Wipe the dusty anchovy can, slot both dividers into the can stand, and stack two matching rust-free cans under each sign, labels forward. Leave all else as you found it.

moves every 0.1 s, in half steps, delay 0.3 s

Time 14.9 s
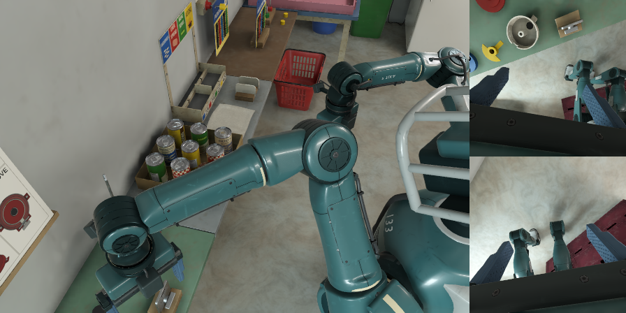C545 R561683441500600499575500566110e631638464 L460661326500600499575500566110e530600353

hold
R500496500 L500496500
R500486500e500486500 L500486500e500486500
R500472500e500470500 L500472500e500470500
R500460500e500460500 L500462500e500460500
R500452500e500456500 L500452500e500458500
R500450500e498456499 L500448500e501458498
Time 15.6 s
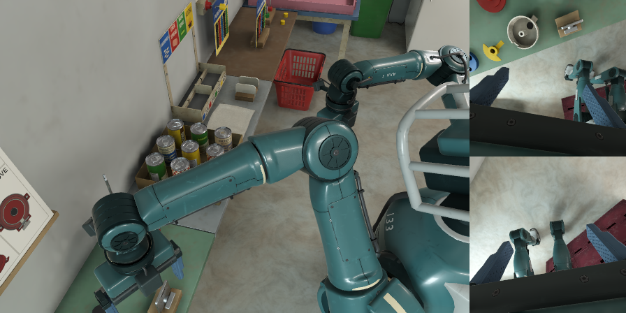C545 R561680441500600499575500566110e631635464 L460657326500600499575500566110e530596353

R500454500e500458500 L500454500e501460498
R500458500e500460500 L500460500e500460500
R500460500e500460500 L500462500e500460500
R500462500e500460500 L500460500e500460500
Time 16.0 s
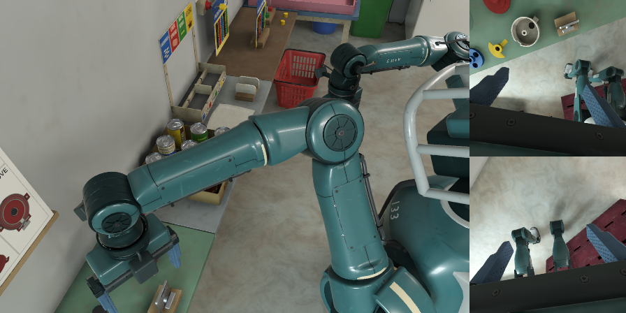C545 R561669441500600500575500566110e631626464 L460647326500600499575500566110e530587353

R500462500e500460500 L500460500e500460500
R500462500e500462500 L500462500e499460502
R500460500e500460500 L500460500e500460500
R500462500e500460500 L500462500e500460500
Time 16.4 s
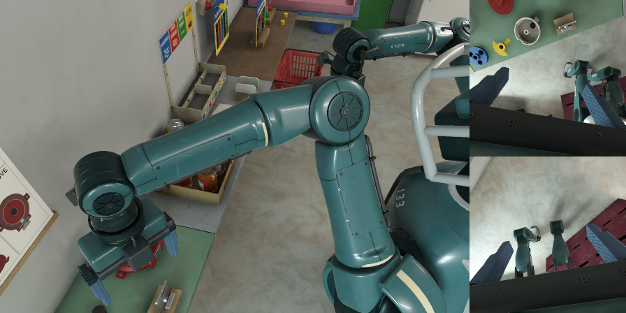C545 R561660441500600500575500566110e631617464 L460638326501600499575500566110e530578353

R500460500e500460500 L500460500e500460500
R500466500e500462500 L500466500e499460502
R500476500e500466503 L500474500e499464502
R500490500 Le499480502
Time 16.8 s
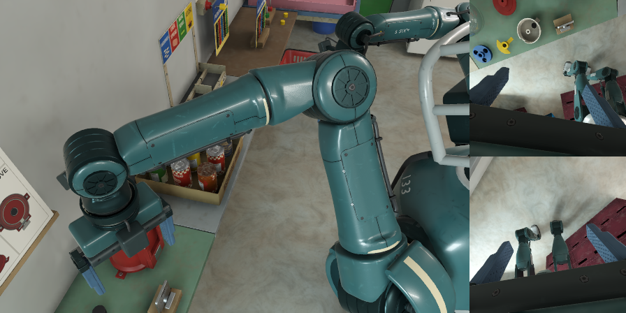C545 R561651441500600500575500566110e631608464 L460629326501600499575500566110e530569353

hold
hold
hold
hold
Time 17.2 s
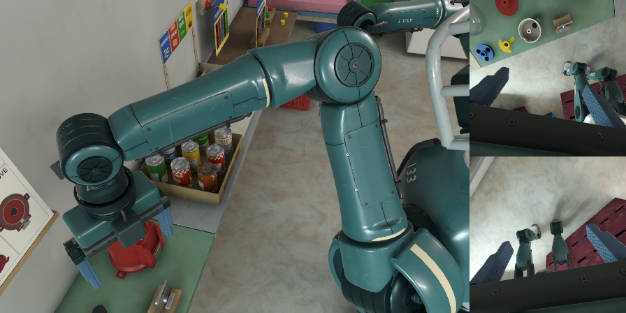C545 R561648441500600499575500566110e631603465 L460626326500600499575500566110e530565354

R511508496500500500492 L500498500500500500460
R526520490500500500473 L500500500500500500460
R545534484 L500500500500500500460
R559546480500500500464
R564552476
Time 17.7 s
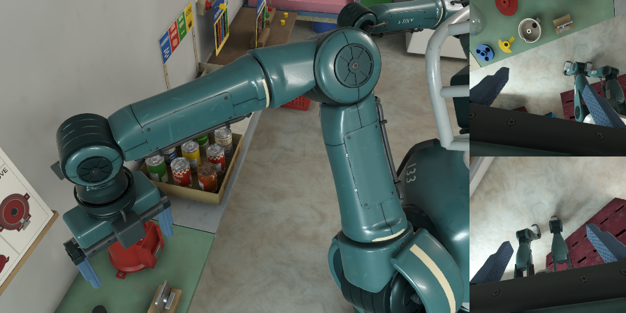C545 R563650440500600500575500566103e633604465 L460626326501600499575500566104e530565354

R564552476500500500475
R550540481
R533524487500500500500
R515510494
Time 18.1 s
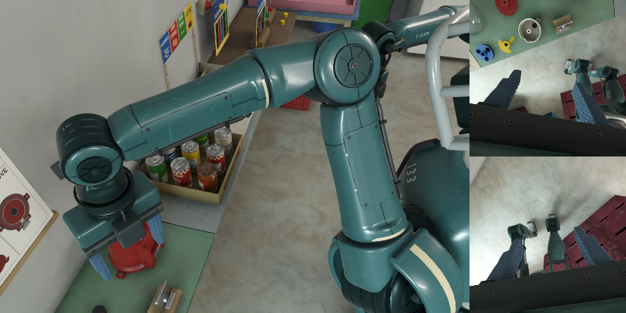C545 R575660435500600500575500566067e645610466 L460626326501600499575500566069e530565354

hold
hold
hold
R500500500 Le490518525
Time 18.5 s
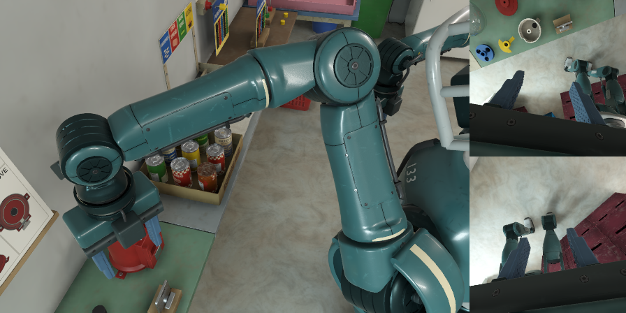C545 R582665433500600500575500566055e648612466 L460626325501600499575500566068e530565354

Le479540550
Le473550555
Le472552549
Le467554545
R500500500 Le465558541
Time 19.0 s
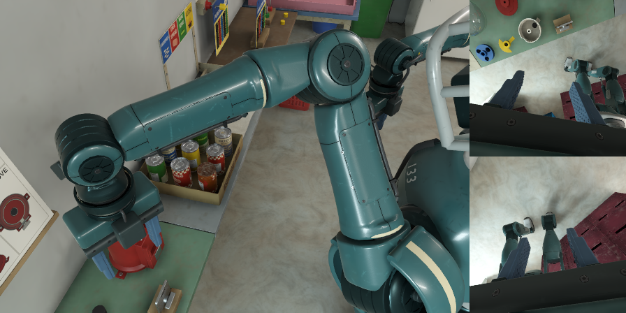C545 R582665433500600500575500566055e648612466 L460626326500600499575500566068e526572362

Le463562535
Le461564528
Le459566524
Le457566517
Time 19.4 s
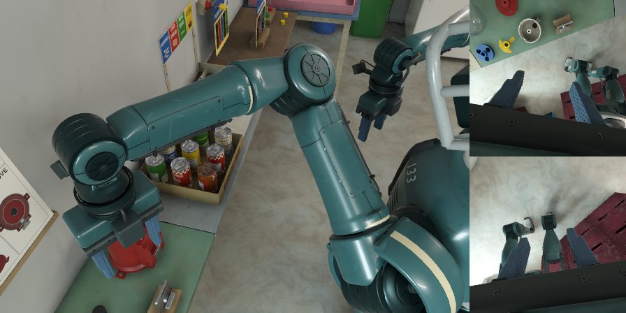C545 R581665433500600500575500566055e648612466 L460626326500600499575500566068e518584371

L504504488497500498500
L508510471491502493500
L518516448484506485500
L527520422477510477500
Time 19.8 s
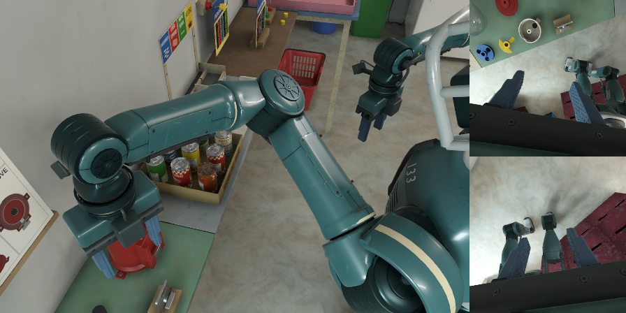C545 R581665433500600500575500566055e648612466 L460626325500600499575501566068e510597375

L542514403472512468500
L559504394468514460500e468518483
L574486398467512454500e475514486
L585466407466510449500
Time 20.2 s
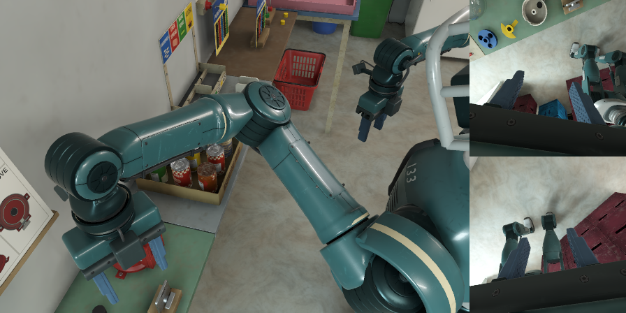C545 R581665433500600500575500566055e648612466 L465629312513598485579499561068e504600372

L592446430468508447500
L596426455472506445500
L594414490475502445500
L590410524478498447500e528520532
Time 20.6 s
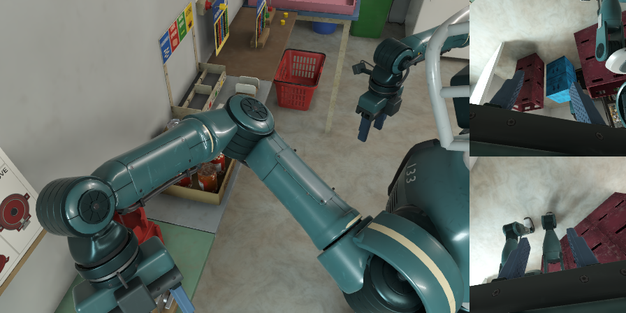C545 R582665433500600500575500566055e648612466 L482625290544581461581484557068e500604370

L581418553482494455500e541518539
L575426573485490461500e545526543
L571440585489486469500e536546538
L570454592492482478500e518576529
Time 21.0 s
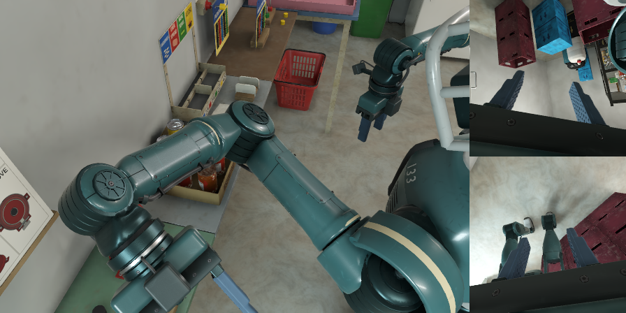C545 R581665433500600500575500566055e648612466 L502606291570550449571463561068e505608376

L571470598495478486500e502592517
L571482601501476493500e494588505
L570498602504474501500e486580492
L570512605508470509500e478576483
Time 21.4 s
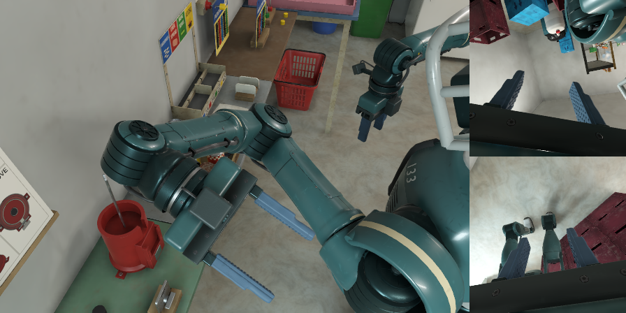C545 R582665433500600500575500566055e648612466 L518594310583531454555455570068e510623383

L566528607512468517500e460578467
L559542607514466524500e424578428
L545556606517468531500e399566392
L530572602520470536500e407542385
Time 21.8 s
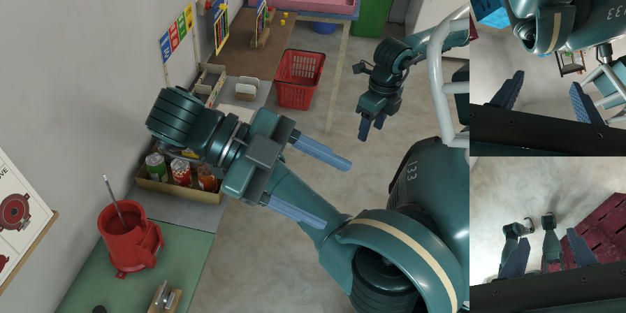C545 R582665433500600500575500566055e648613466 L534595332590536473542453578068e505640379

L511588597521474542500e418520381
L491598589519480548500e433504387
L472604575516486551500e447494395
L457606558514492551500e458490401
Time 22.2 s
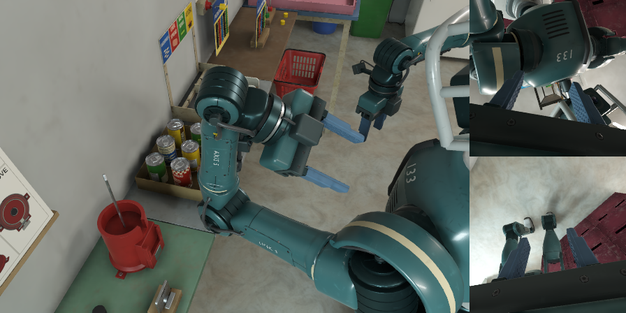C545 R581665433500600500575500566055e648613466 L542609355581559499536452580068e486650355

L445606541509498550500e467488406
L432608528507502553500e474486409
L424606510502508552500e482484410
L421602494498514549500e487482409
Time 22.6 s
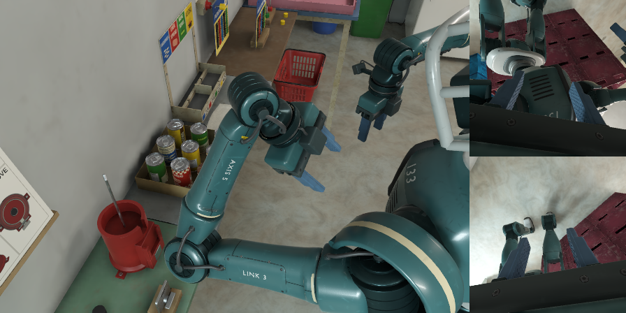C545 R582665433500600500575500566055e648613466 L536631369554584511547459578068e477648334

L422592480493516545500e492476413
L428580469489518540500e497468422
L442562470491516531500e500470432
L462538478492512519500e502476458
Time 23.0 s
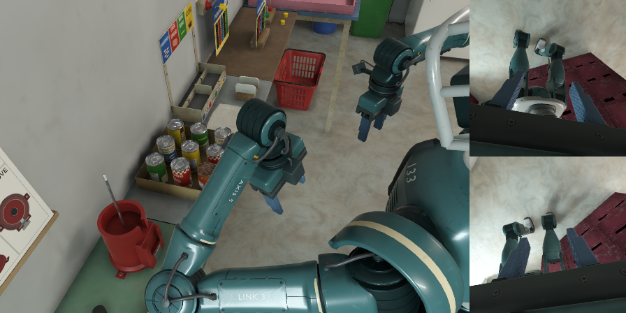C545 R581665433500600500575500566055e648612466 L520655371520598508565480573068e474645314

L480520487494508511500e500484477
L494508495
hold
hold
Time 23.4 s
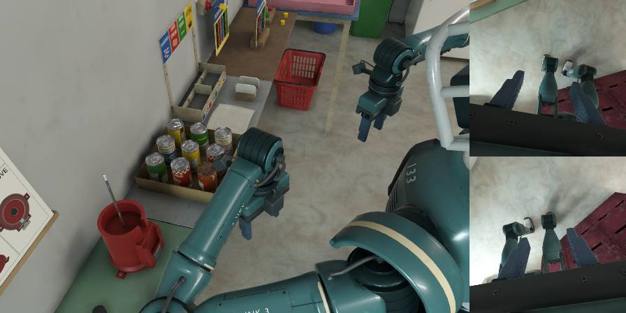C545 R581665433500600500575500566055e648612466 L509667365501600500575499566068e474639304

hold
B503498503
B508493508
B514489514
B520485519
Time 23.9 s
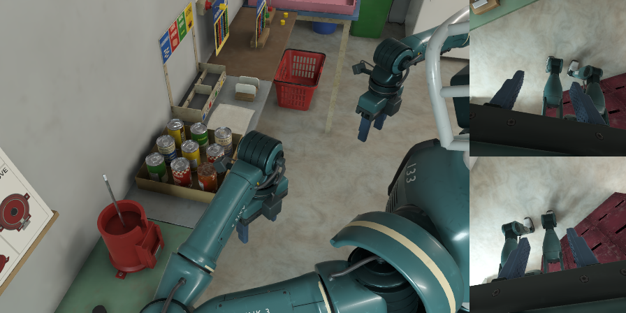C545 R581665433500600500575500566055e648612467 L509667364500600500575500566068e474639304

B524482523
B529478528
B534475532
B537472536
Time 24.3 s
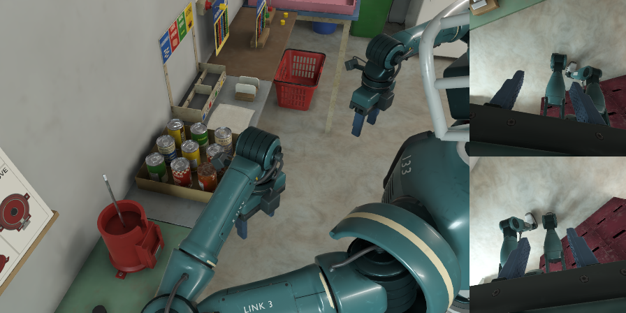C545 R577665441500600500572500569055e640612479 L507667369500600500572500569068e476639307

B540470539
B543468542
B546467544
B547466545
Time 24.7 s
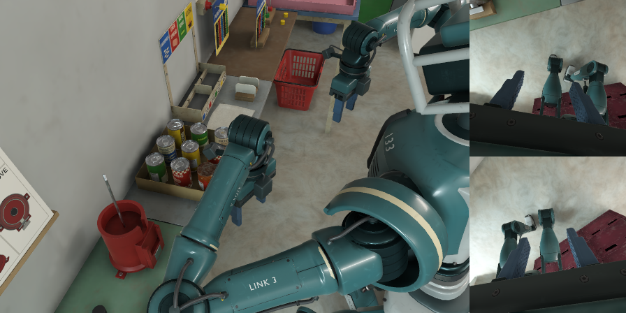C545 R565665457500600500564500577055e623612503 L503667378500600500565500576068e478639314

B547465545
B548464546
B548465546
B547466545
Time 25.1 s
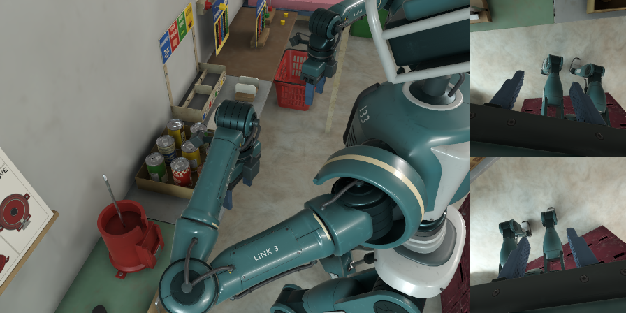C545 R547665476500600500553500585055e598612530 L497667390500600500554500584068e481639323

B544468543
B543469541
B539471537
B536473534
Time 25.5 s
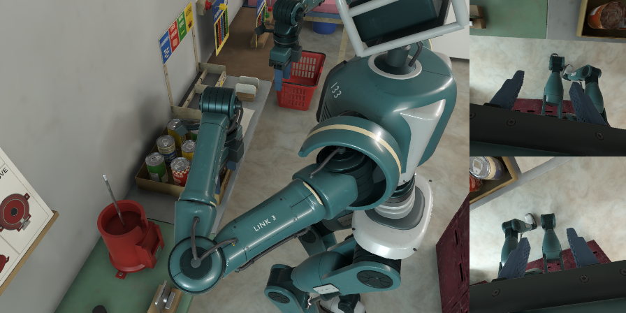C545 R526665493500600500541500591055e569612554 L488667400500600500541500591068e482639332

B532476531
B527479527
B522483522
B517487517
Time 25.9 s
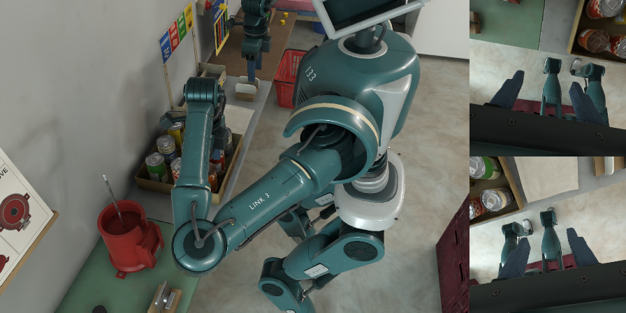C545 R508665505500600500530500595055e545612569 L481667408500600500531500595068e482639339

B512491512
B506495506
hold
hold
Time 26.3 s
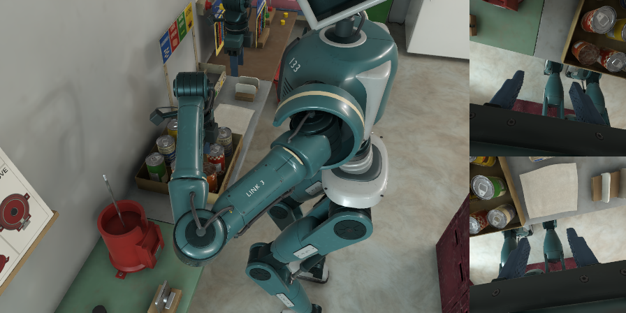C545 R497665510500600500524500597055e532612576 L476667412500600500525500597068e482639343

hold
hold
hold
hold
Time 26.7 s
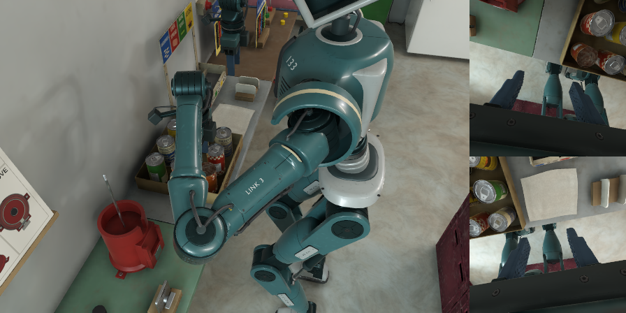C545 R496665510500600500524500597055e531612576 L476667412500600500524500597068e482639343

R499516502
R496538505
R493568509500502500500
R489590511
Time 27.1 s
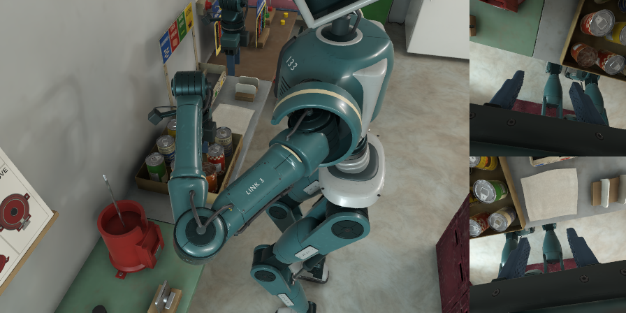C545 R496666510500600500524500597055e531613576 L476667412500600500524500597068e482639343

R487610513500502500500e493544502
R487620513
R487620513499502502500
R487616513
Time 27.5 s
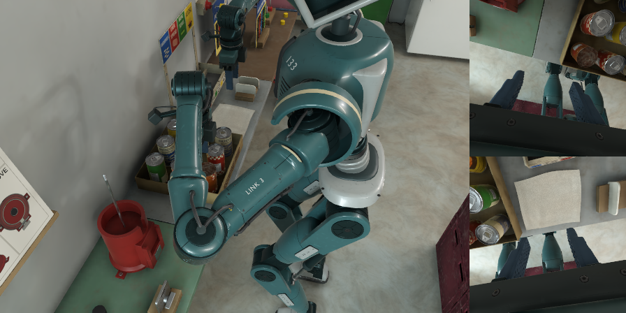C545 R494685513501600500525500597055e530622577 L476667412500600500524500597068e482639343

R490602513500502500500
R493580509
R495558504
R497540500
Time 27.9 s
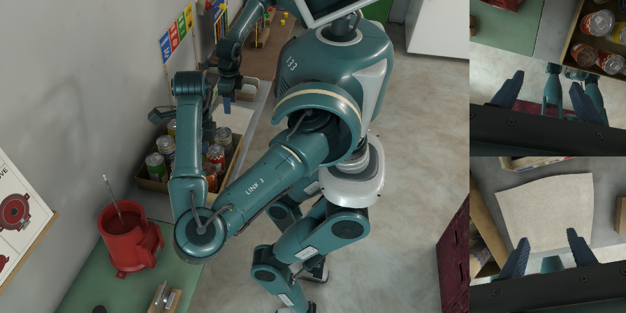C545 R491710516501600500526500596055e528633577 L476667413500600500524500597068e482640343

R499522502
R500506500
hold
hold
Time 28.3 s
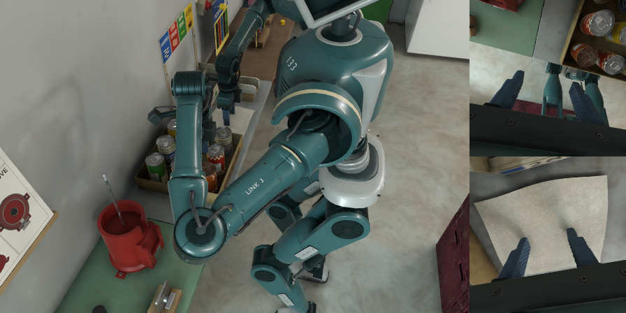C545 R491720516501600500526500596055e527638576 L475667412500600500524500597068e482640343

R500500500
R500504500
R500508500
R500510500
R500510500
R500510500
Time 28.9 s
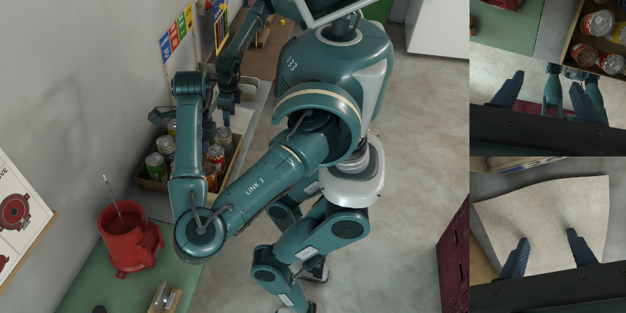C545 R491721516500600500527500596055e527638575 L476667412500600500524500597068e482640343

R500508500
R500504500
R500504500500500500490
R500504500500500500490
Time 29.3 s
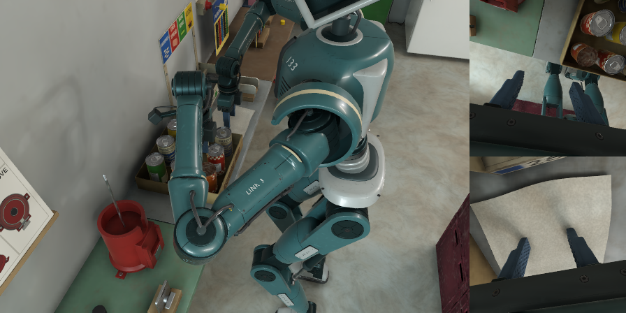C545 R491721516500600500526500596055e527639575 L476667412500600500524500597068e482640343

R500504500500500500490
R502504501500500500490
R502504501500500500490
R502504501500500500490
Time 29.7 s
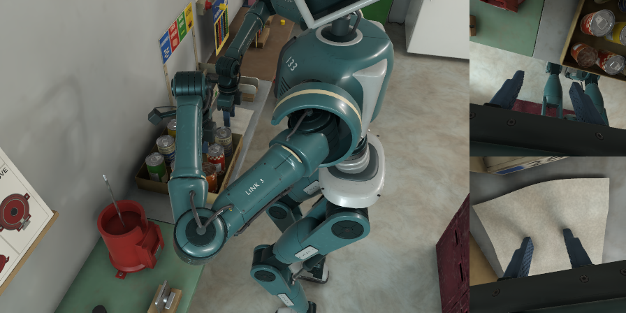C545 R490721516500600500526500596043e527639575 L476667412500600500524500597068e482640343

R500504500500500500490
R500504500500502500490
R502504501500502500490
R502504501498500499492
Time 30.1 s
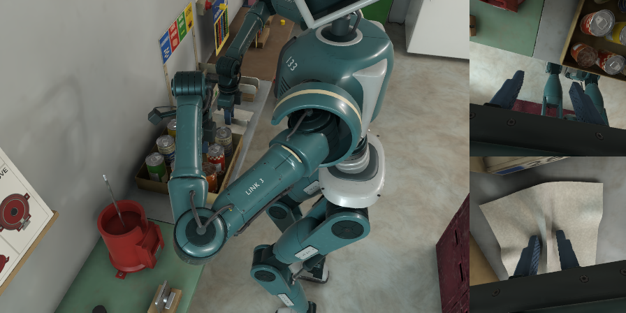C545 R490721516500600500526500596023e527639575 L476667412500600500524500597068e482640343

R502504501500500497493
R502504501501500498500
hold
hold
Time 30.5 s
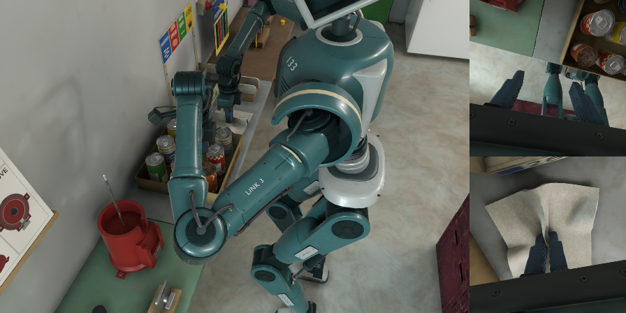C545 R490721516500600500527500596006e527639575 L476667412500600500524500597068e482640343

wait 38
R501486498
R502464494
R499436489
R498418486
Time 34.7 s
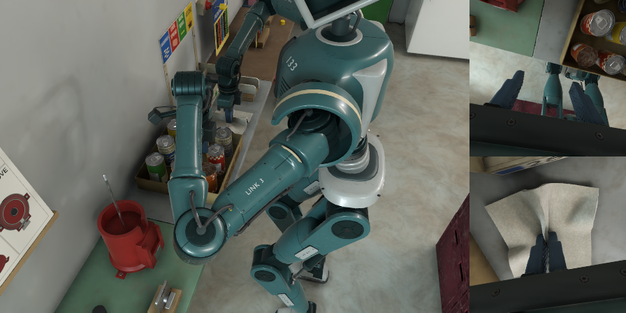C545 R491720516500600500527500596005e527638575 L476667412500600500524500597068e482640343

R499410482
R498414476
R498428463e474464485
R497446445e455468473
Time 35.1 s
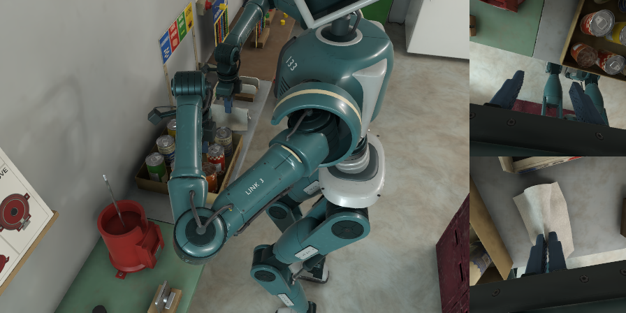C545 R490703513500600500527500596005e527632576 L476667412500600500524500597068e482640343

R496470426e436482455
R496488414e426490442
R496500411
R493506414
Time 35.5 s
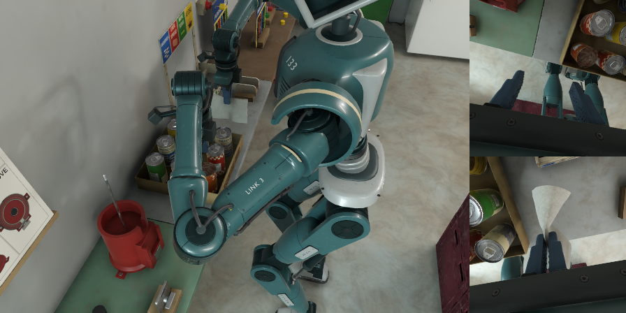C545 R490691501500600500527500596005e517625570 L476667412500600500524500597068e482639343

R492516425
R489520439
R491522453
R491518465
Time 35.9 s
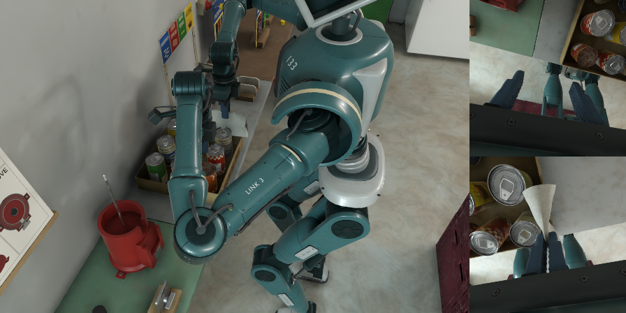C545 R488693483500600501527499596005e503626555 L476667412500600500524500597068e482639343

R495510481
R498504493
hold
hold
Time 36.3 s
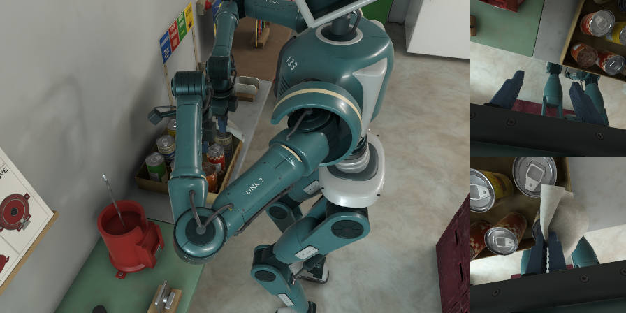C545 R487696475500600501527499596005e497629547 L476667412500600500524500597068e482639343

hold
hold
R493500499
R486502499
R488502506
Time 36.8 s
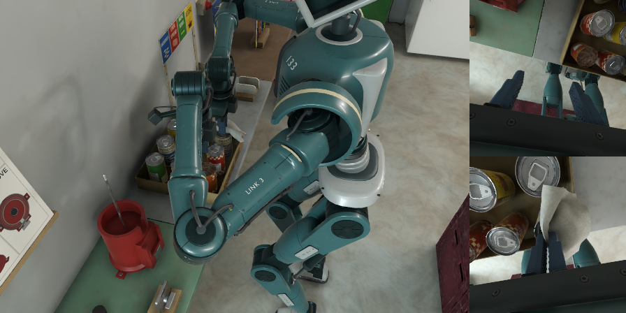C545 R487696475500600500527500596005e497629547 L476667412500600500524500597068e482639343

R496502515
R508504516
R518504509
R524504498
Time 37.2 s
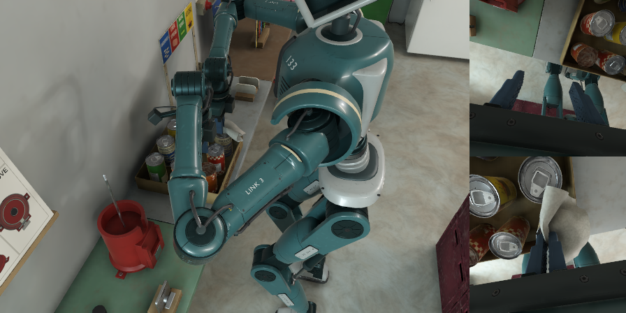C545 R484697476500600500527500596005e498629548 L475667412500600500524500597068e482639343

R523504487
R513502480
R500502477
R486502482
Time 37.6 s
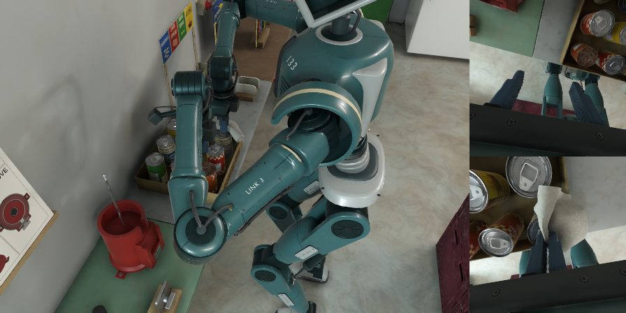C545 R489698476500600500527500596005e498630549 L476667412500600500524500597068e482639343

R479502488
R476502502
R477502513
R487502520
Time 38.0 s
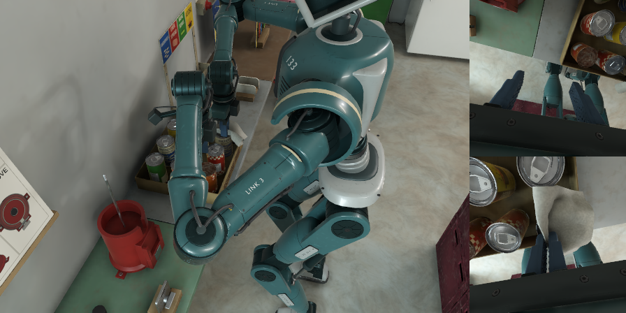C545 R487698472500600501527499596005e496630545 L476667412500600500524500597068e482639343

R500502523
R512502520
R521502512
R524502498
